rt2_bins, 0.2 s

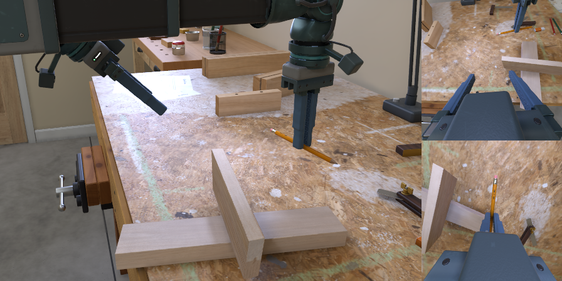R 569 -563 1011, 1 0 -100, 84 -54 1, 7. L 465 -319 1081, 54 -45 -71, -65 -76 -1, 80. Camera -120 -729 1304, 82 41 -39, 45 -89 0

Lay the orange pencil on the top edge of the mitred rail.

0 92 142 128 128 127 107 254 128 128 128 128 128 128 0
